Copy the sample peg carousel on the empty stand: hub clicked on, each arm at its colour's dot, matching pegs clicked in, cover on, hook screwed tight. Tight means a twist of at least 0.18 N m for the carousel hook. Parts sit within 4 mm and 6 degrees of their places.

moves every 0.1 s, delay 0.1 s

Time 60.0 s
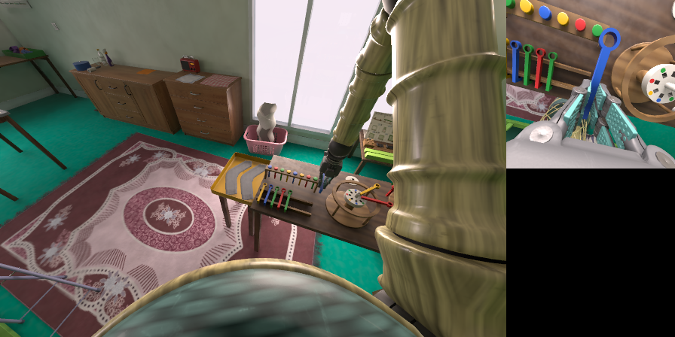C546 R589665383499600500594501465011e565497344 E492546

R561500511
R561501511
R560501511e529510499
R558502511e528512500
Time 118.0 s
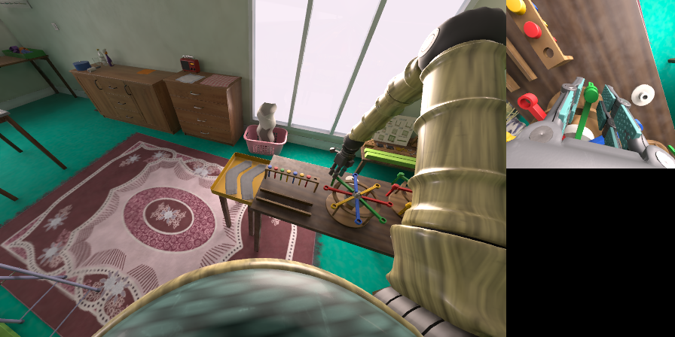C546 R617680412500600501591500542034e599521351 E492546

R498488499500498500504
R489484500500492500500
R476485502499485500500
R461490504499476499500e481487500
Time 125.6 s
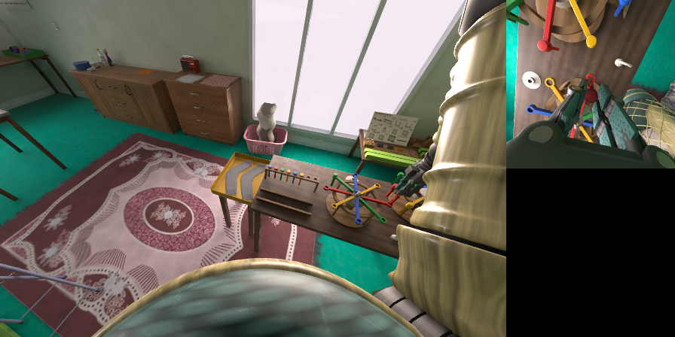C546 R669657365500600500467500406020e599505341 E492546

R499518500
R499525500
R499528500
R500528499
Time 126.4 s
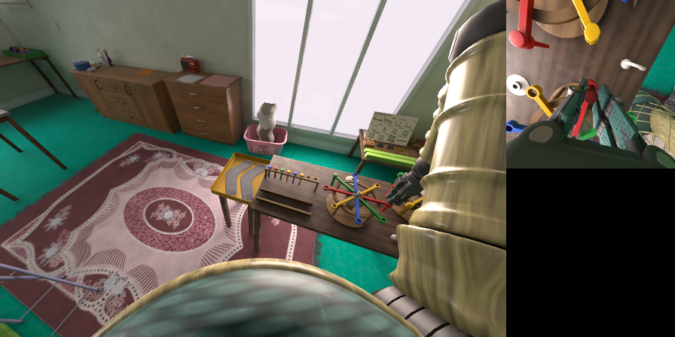C546 R669676364500600499467499406020e607517345 E492546

R497509500
R496509501
R495512501
R495516501
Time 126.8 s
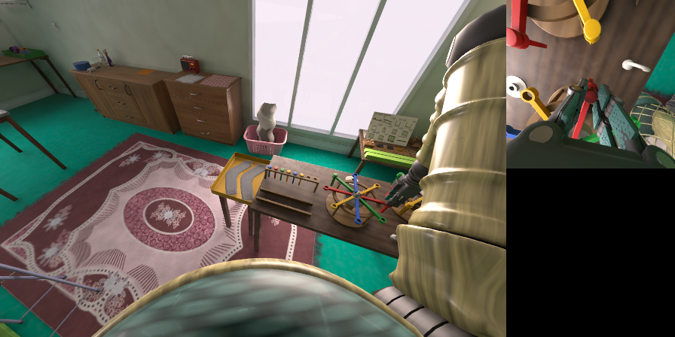C546 R669679365501600500467500406020e609519346 E492546

R495520501
R494519501
hold
R495506502
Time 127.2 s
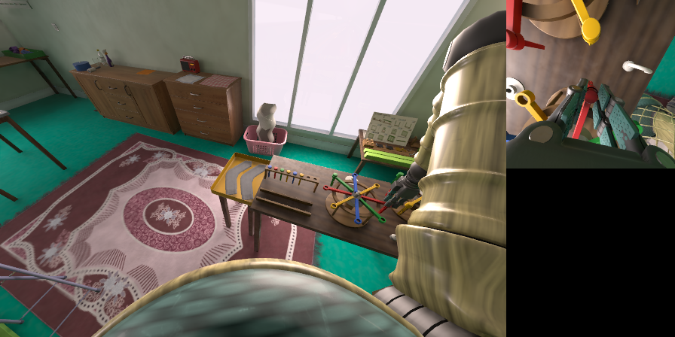C546 R669681365501600500467500406021e609521347 E492546

R496501501
R497496501
R497492501e494491499
R497492501e494493500
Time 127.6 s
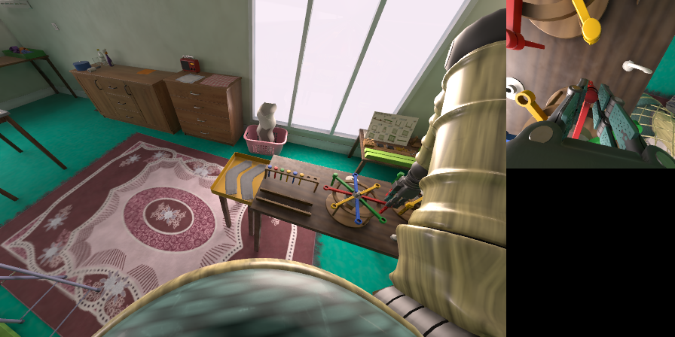C546 R669680364501600499467499406020e609520345 E492546

R498496499e498495498
Re500496498
hold
R499501500
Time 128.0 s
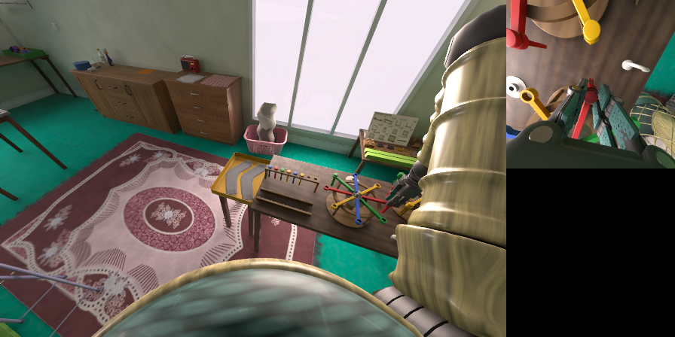C546 R669678364500600500467500406020e608519346 E492546

R499504500
R499506500500500500514
hold
R499502500
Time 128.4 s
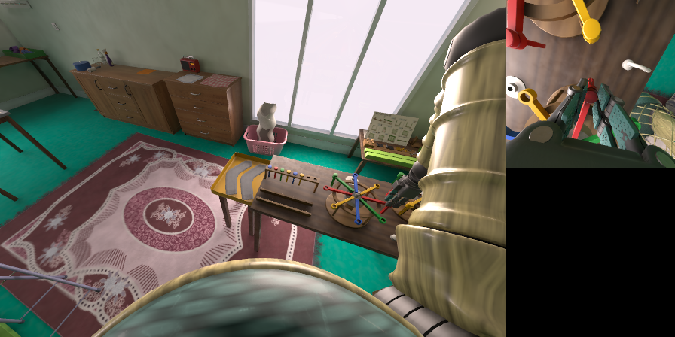C546 R669680364500600499467499406022e609520346 E492546

hold
R499499500
R499493500
R498485501
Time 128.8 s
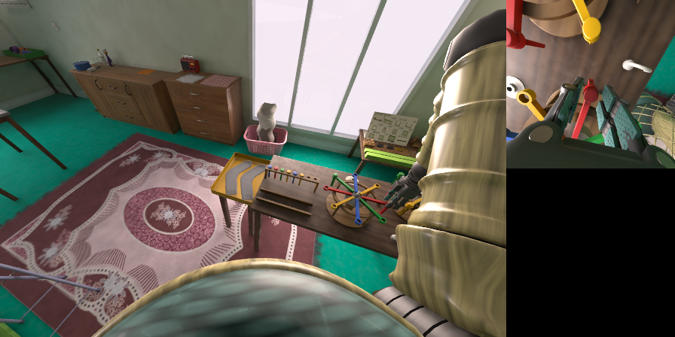C546 R669680364500600500467499406034e609520346 E492546

R491477504
R480474510501500500504
R466483518
R455494525
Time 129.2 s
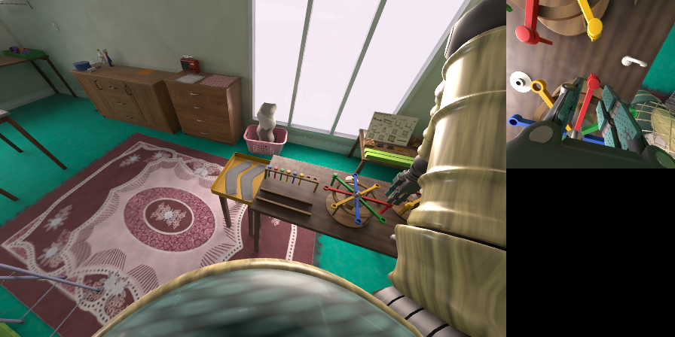C546 R665672367500600500467500406035e602513345 E492546

R450501527
R449502528
R450501527
R450500527
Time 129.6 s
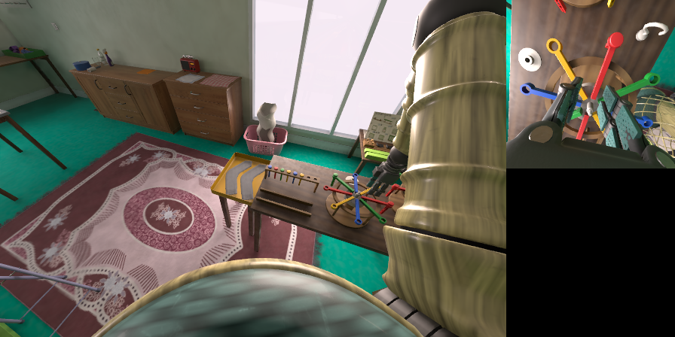C546 R647670376500600500467500406038e586511350 E492546

R448500529
R448501529
R449501528
R449501527
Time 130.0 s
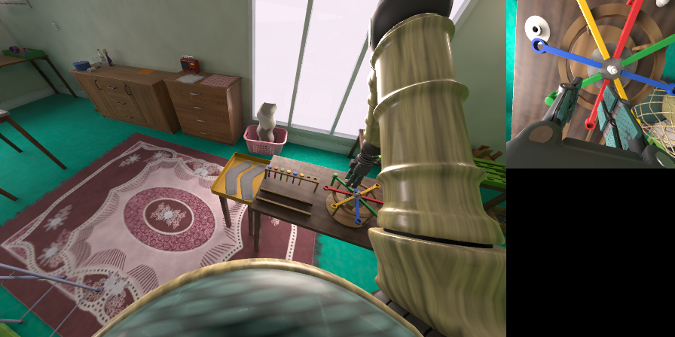C546 R623670390500600500467500406038e567512354 E492546

R450500527e452506504
R450500528
R449500529500501500500
R450501527
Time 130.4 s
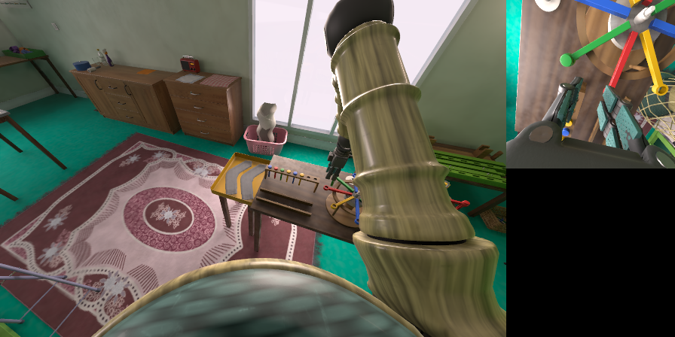C546 R601669403500600500467500406038e546515357 E492546

R450503527
R452507526
R462521521
R475533514
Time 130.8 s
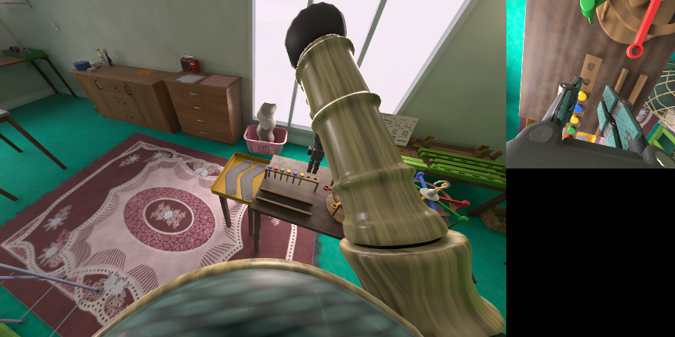C546 R579671415501600500466500406038e528521357 E492546

R489533507
R498523502501500501500
R500512499
R500505498
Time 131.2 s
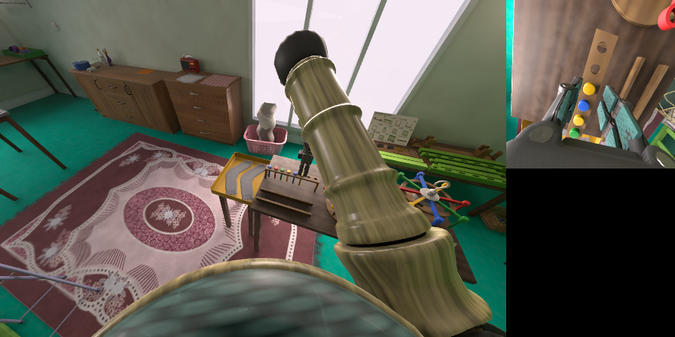C546 R572683419500600500466500406038e526530361 E492546

R500502499
hold
R501501500
hold
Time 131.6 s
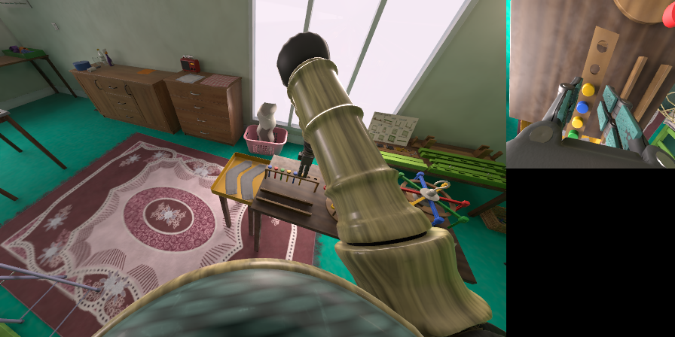C546 R573684418500600500466500406038e527531361 E492546

hold
hold
R501507501
R502512503e498509503
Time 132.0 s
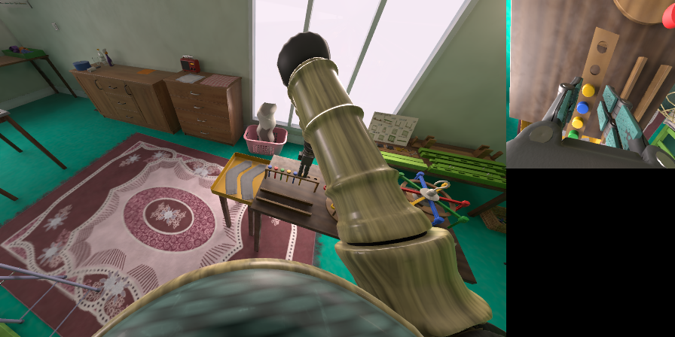C546 R573684419500600501466500406038e527531361 E492546

R501514503e498510503
R499512501500500500462
R499507500
R499502500
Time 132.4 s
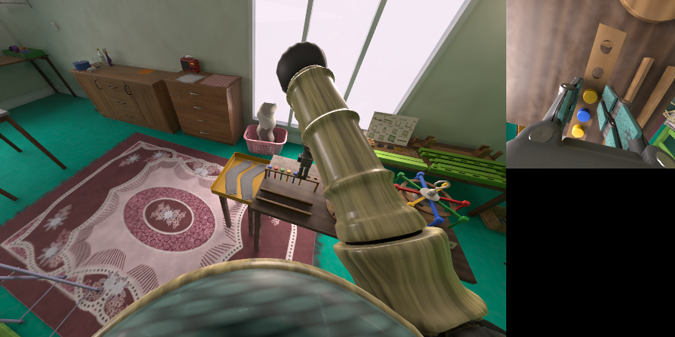C546 R573689419500600500466500406030e527535363 E492546

hold
R499500500
R500492500
R500482500
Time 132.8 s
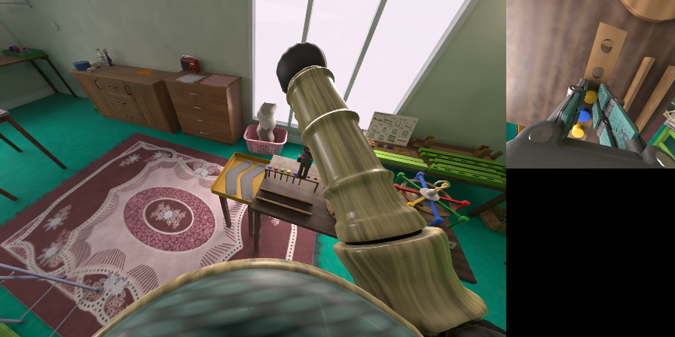C546 R573689419500600500466500406020e527536363 E492546

R500465500
R500452499
R500443499
R503442498
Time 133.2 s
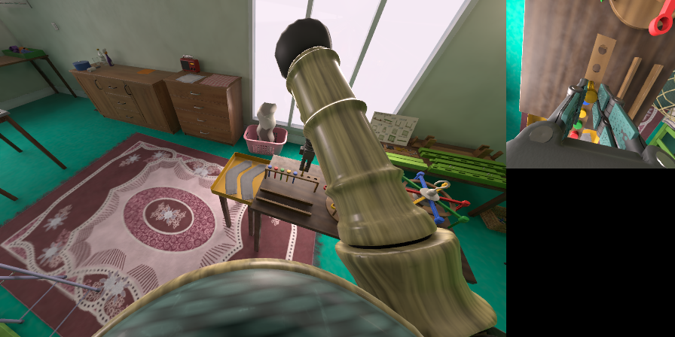C546 R573672420500600501466501406020e525525359 E492546

R514445496499497500500e496465480
R528453493499493500500
R543471488499490500500
R555488485499488500500
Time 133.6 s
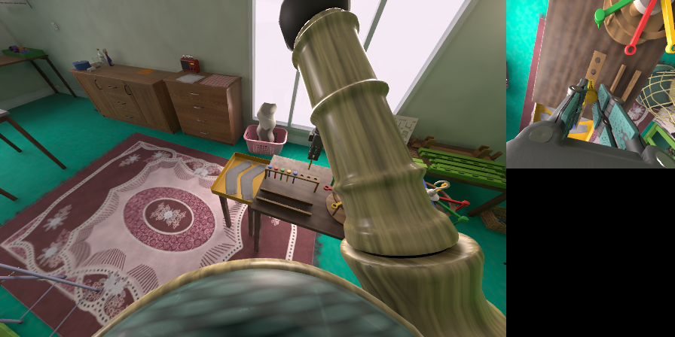C546 R579651418500600501471501404020e525510350 E492546

R559498485500487500500
R559501485500486499500
R558500484500486499500e546493498
R558499483500486499500
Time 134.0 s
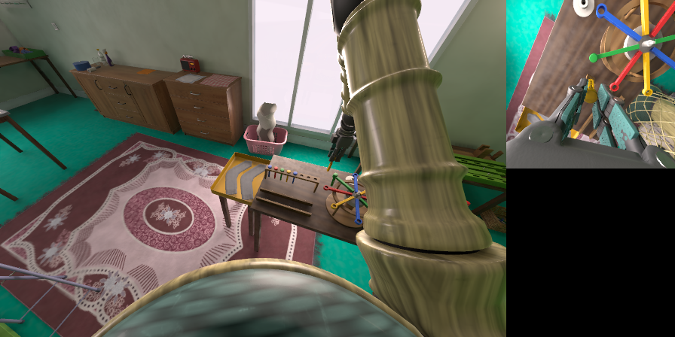C546 R606648410499600500493500400020e546504350 E492546

R559500483500486499500
R560501484500487499500
R559501484500487500500
R557501483500486500500
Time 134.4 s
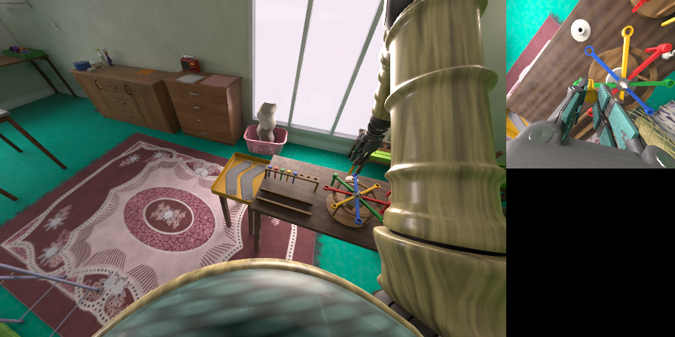C546 R632648403500600500514500401020e568503348 E492546

R558500483500486499500
R557500484500487499500
R553505486500488499500
R547511487500489499500
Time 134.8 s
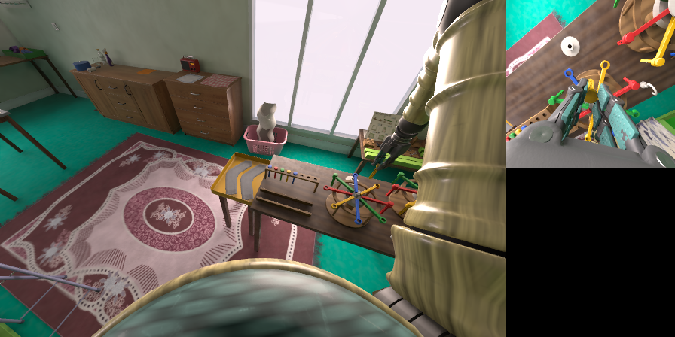C546 R658648397499600500534500406020e591504343 E492546

R529516491500493499500e523511498
R510517497
R499512500
R497505500
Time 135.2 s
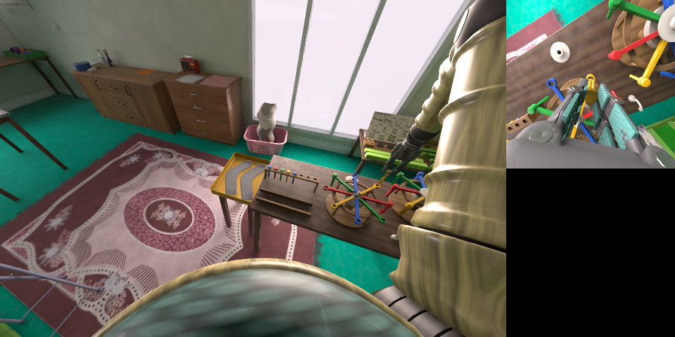C546 R668656393500600500542500409020e602510342 E492546

R497501499
hold
R499502501
hold
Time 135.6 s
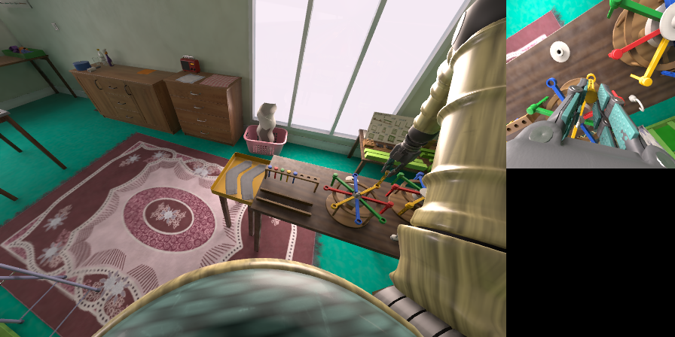C546 R668656394500600500542500409020e603511343 E492546

hold
hold
R498498499
hold
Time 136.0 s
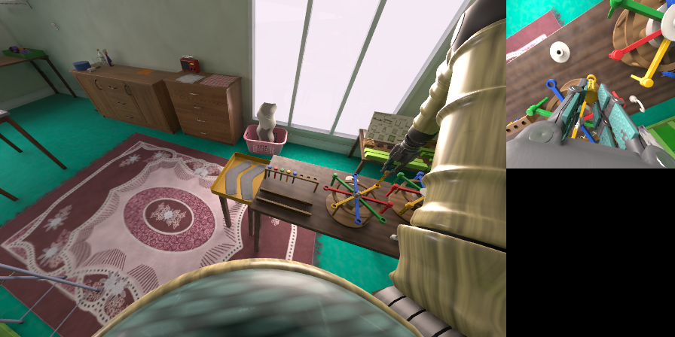C546 R668656394500600500542500409020e603511343 E492546

R499500499
hold
hold
R499499499
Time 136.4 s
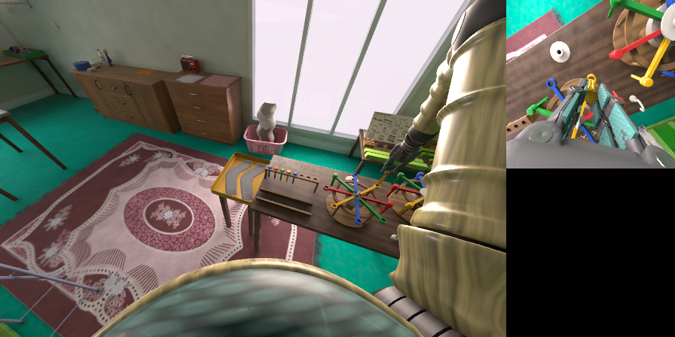C546 R668656394500600500542500409020e603511343 E492546

hold
hold
R501502499500499500500
R501504499
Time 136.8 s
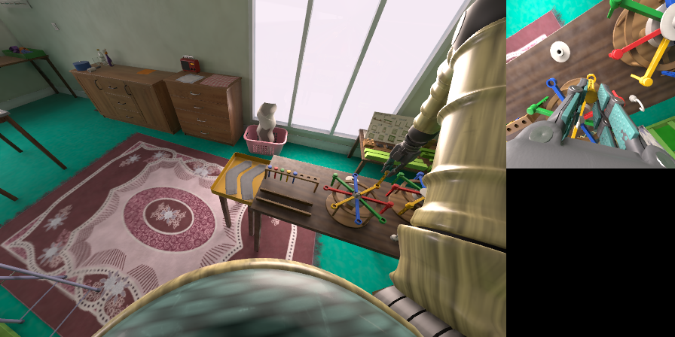C546 R668656393500600500542500409020e603510343 E492546

R500506499
R500508500
R499512500
R499517500
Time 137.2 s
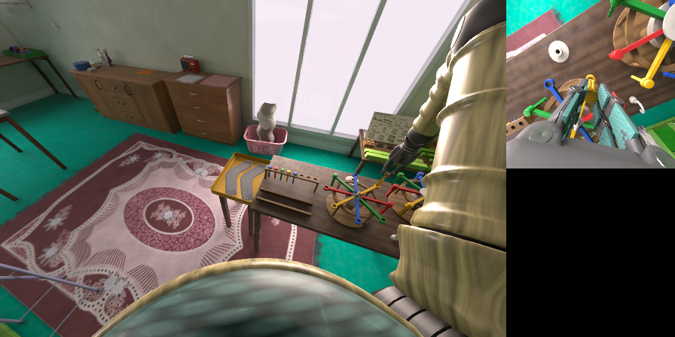C546 R668658393500600500542500409020e604512343 E492546

R499524500
R499529499
R500529499
R499526500
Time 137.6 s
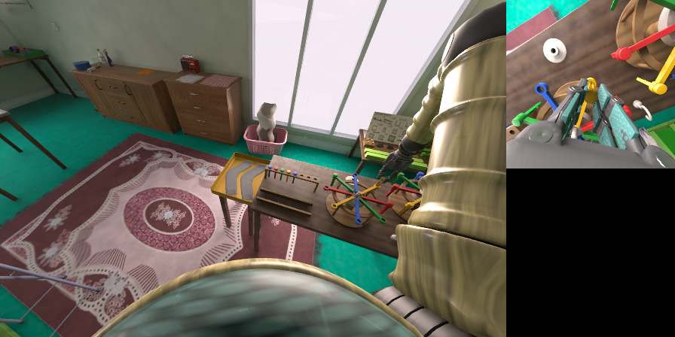C546 R668670393500600500542500409020e607519346 E492546

R499520500
R498516499
R497511499
R497509498
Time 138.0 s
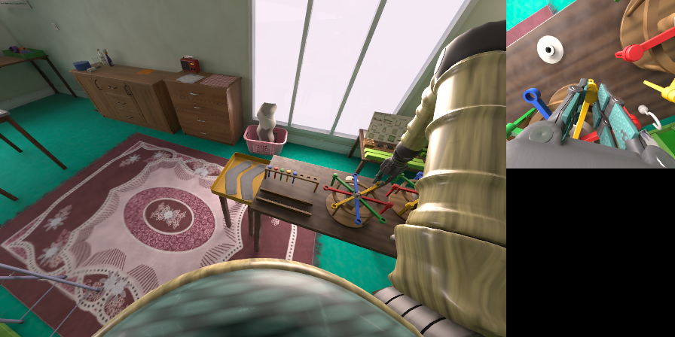C546 R668678393500600500542500409020e609525348 E492546

R497509498
R496511498
R496515497
R496518497
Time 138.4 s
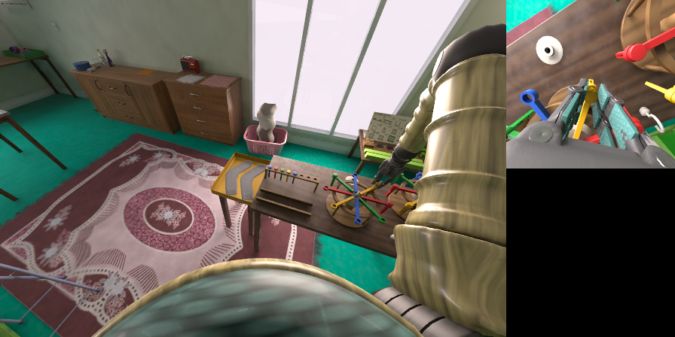C546 R668679394501600501543500409020e610527349 E492546

R495518497499500502500
R495511497
R495504497
R496499497
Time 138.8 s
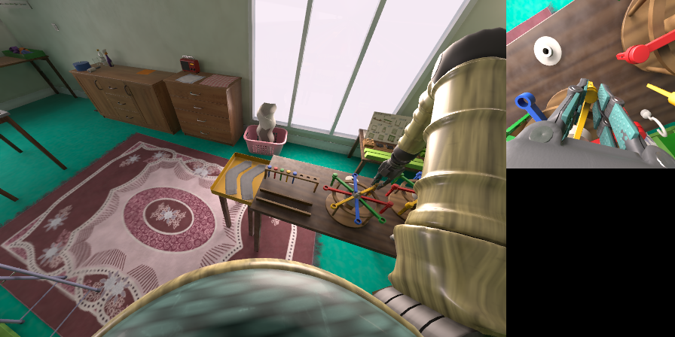C546 R668682394501600501543501410020e610528349 E492546

R497494498
R497490499
R498492499
R500497498
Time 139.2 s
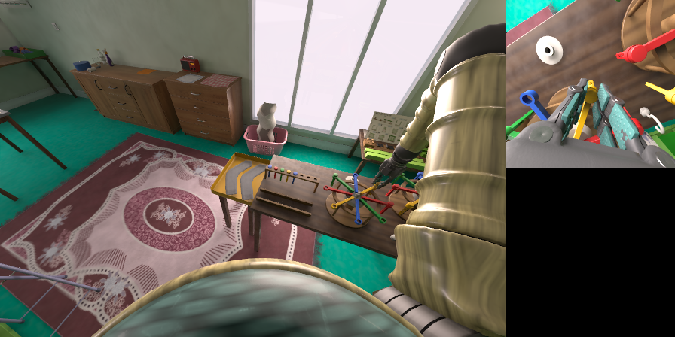C546 R668679393500600501543500410020e610526348 E492546

hold
hold
hold
hold
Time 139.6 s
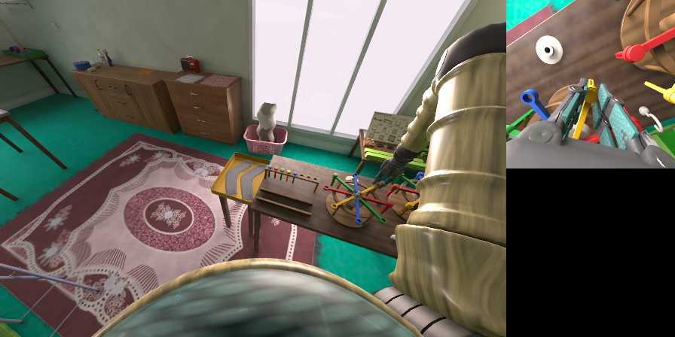C546 R668679393500600500542500409020e610526348 E492546

R499500500
R499501500
hold
hold
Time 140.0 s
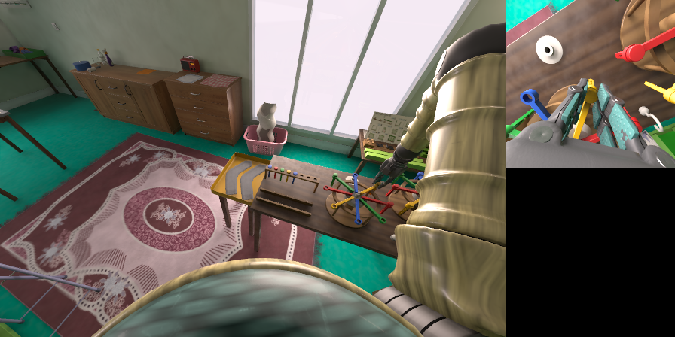C546 R668679393500600500543500409020e610526348 E492546

R499500500
R498500501
R498502501
R499505500
R500506499500500500514
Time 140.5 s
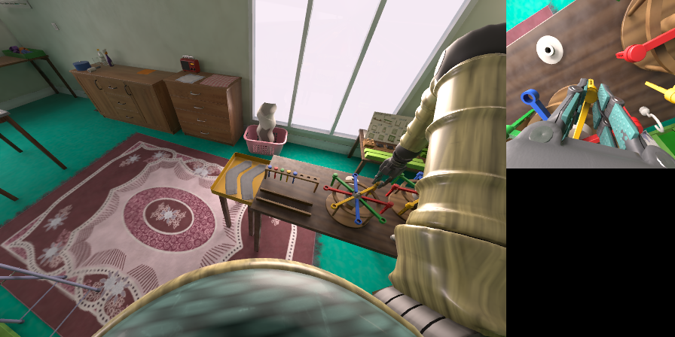C546 R668679394500600500543500410020e610526348 E492546

hold
R499501500
hold
R499495500
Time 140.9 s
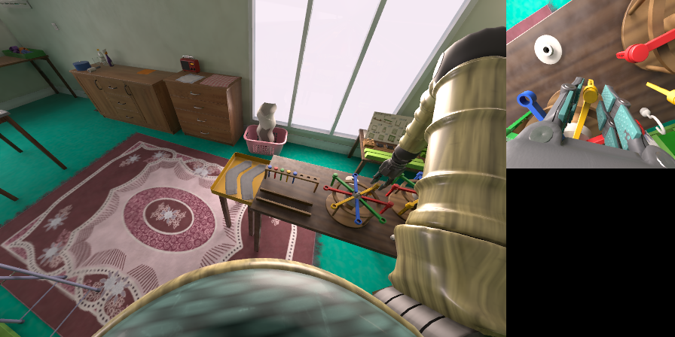C546 R668681393500600500543500410034e611527348 E492546

R499487500
R492479501500501500500
R480475504500504500500
R465478509500508500504
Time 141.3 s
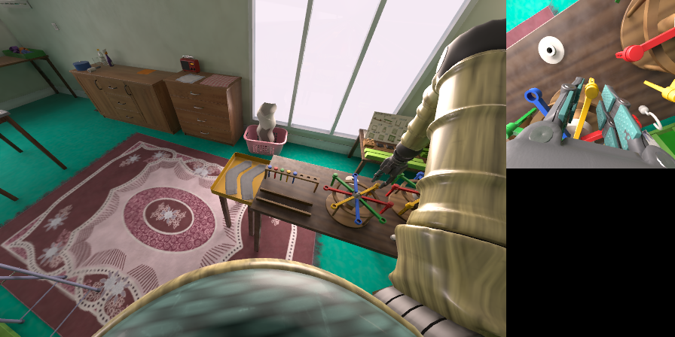C546 R667676394500600500542500409034e608523347 E492546

R450490513499511500500e454486512
R441498516499512500500e449492516
R439502517500512500500e449494514
R441502516500513500500e450495512
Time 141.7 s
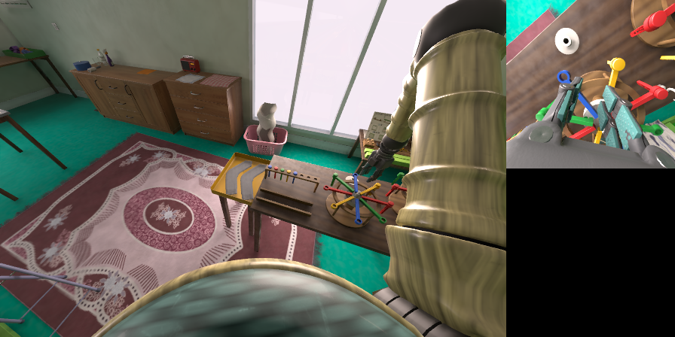C546 R648670399500600500528500404038e591517352 E492546

R441501515500513501500e449496510
R439500517500513501500
R438500517500512501500
R439501516500512500500
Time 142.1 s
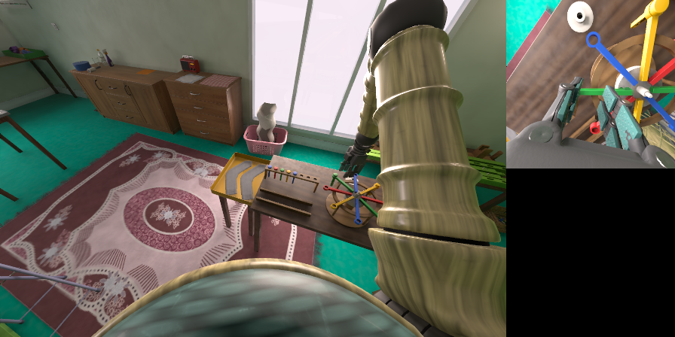C546 R625670405500600500511500401038e568516357 E492546

R440501516500513500500
R441501516500513501500
R440501516500512501500
R440501516500512501500
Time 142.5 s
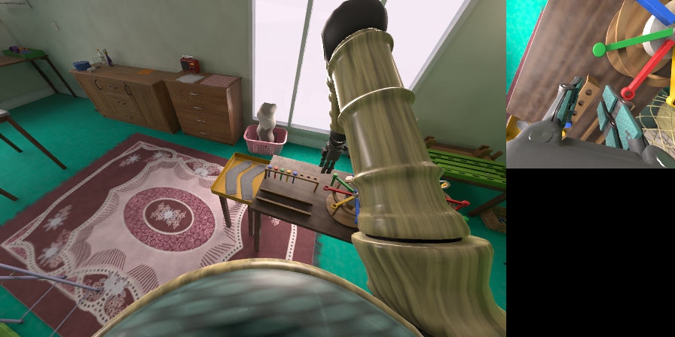C546 R596670414500600500489500401038e546518358 E492546

R440501516500513500500e446508495
R447510515500512500500e453515497
R458527511501509500500e468523503
R474535507500505501500e485525507
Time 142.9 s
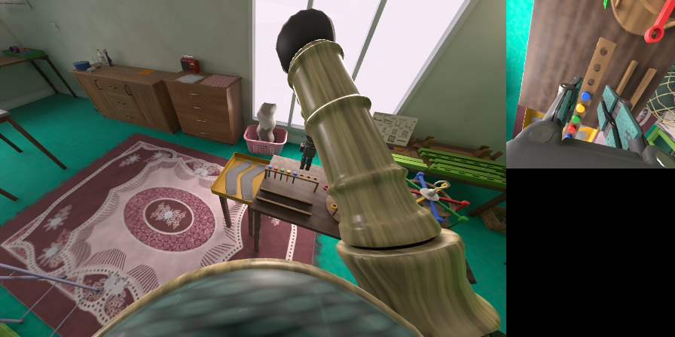C546 R571671421501600500471500404038e524523357 E492546

R490530503500502501500
R498519501
R500509499
R500504499
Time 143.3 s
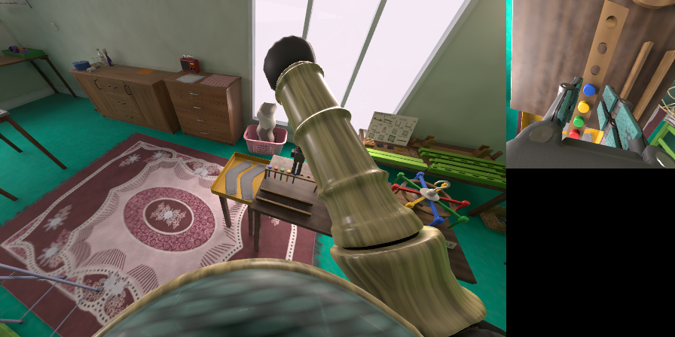C546 R563683422500600499466500406038e519533360 E492546

hold
hold
hold
R501500499
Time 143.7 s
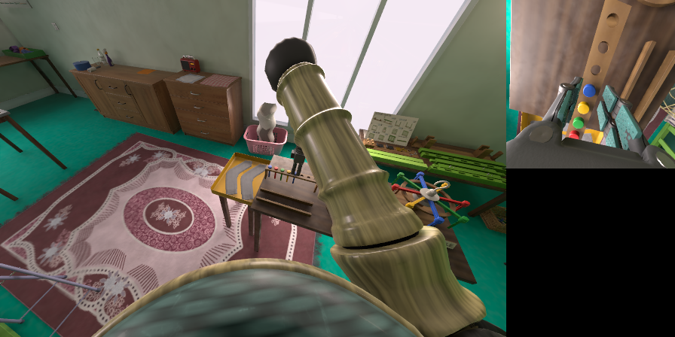C546 R564684422500600500466500406038e520533360 E492546

hold
hold
R501502500
hold
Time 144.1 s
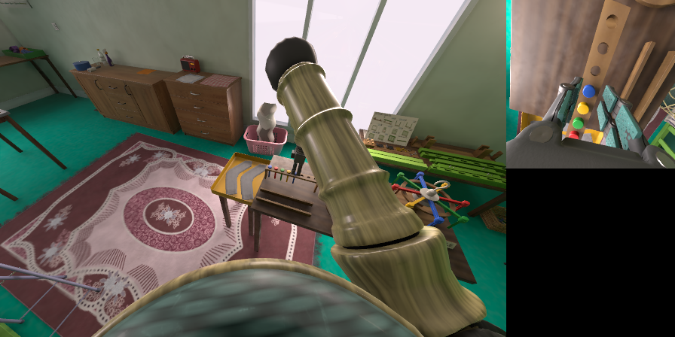C546 R564684422500600500466500406038e520533361 E492546

hold
hold
R498506501
R498512502
R499515502
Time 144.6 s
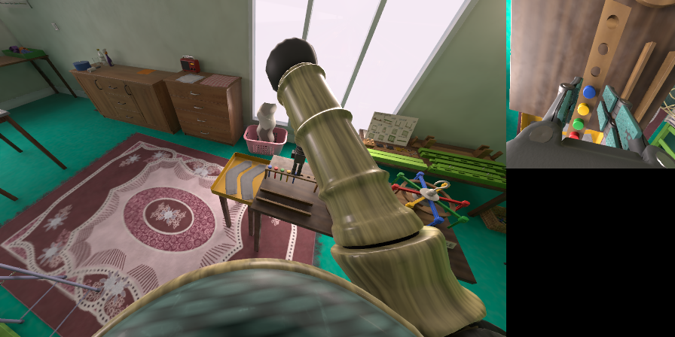C546 R564685423500600500466500406038e521534361 E492546

R500513502500500500462
R500507500
hold
hold
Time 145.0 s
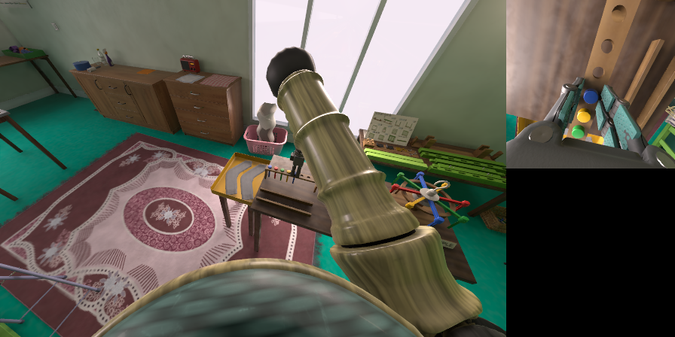C546 R564690423500600500466500406023e521538362 E492546

R500500500
R500493500
R500483500
R500466500
